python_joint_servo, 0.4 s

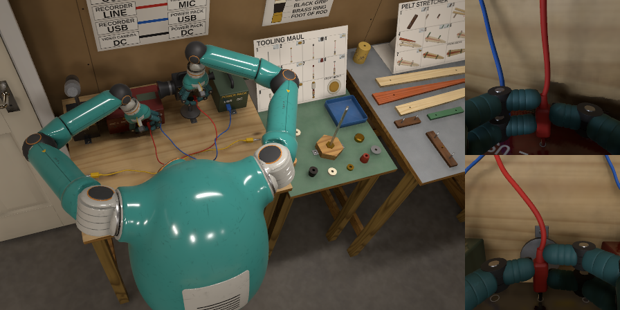R joints 90 53 -60 97 90 -99 -31, 490 -141 133, 1 0 -100, -7 100 0, 6, tips 0 -14 129, 12 8 130, -12 10 131. L joints 79 45 -62 97 83 -72 -27, 491 29 35, 5 -36 -93, 4 93 -36, 6, tips 0 13 129, 12 -9 130, -12 -11 130. Torso joints 463. Base. Camera -506 159 1300, 52 -25 -82, -32 -94 8
right.servo_j([1.575, 0.918, -1.042, 1.695, 1.567, -1.725, -0.535])
right.gripper.move(0.006)
right.move_thumb(0.000, -0.014, 0.129)
right.move_index(0.012, 0.008, 0.130)
right.move_middle(-0.012, 0.010, 0.131)
left.servo_j([1.377, 0.790, -1.084, 1.695, 1.455, -1.251, -0.470])
left.gripper.move(0.006)
left.move_thumb(0.000, 0.013, 0.129)
left.move_index(0.012, -0.009, 0.130)
left.move_middle(-0.012, -0.011, 0.130)
torso.move(0.463)
base.move(0.000, 0.000, 0.000)

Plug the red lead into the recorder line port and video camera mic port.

right.servo_j([1.583, 0.900, -1.046, 1.641, 1.557, -1.725, -0.570])
right.gripper.move(0.000)
right.move_thumb(0.000, -0.009, 0.126)
right.move_index(0.012, 0.006, 0.128)
right.move_middle(-0.012, 0.005, 0.128)
left.servo_j([1.384, 0.774, -1.082, 1.645, 1.465, -1.253, -0.504])
left.gripper.move(0.000)
left.move_thumb(0.000, 0.009, 0.126)
left.move_index(0.012, -0.006, 0.128)
left.move_middle(-0.012, -0.006, 0.128)
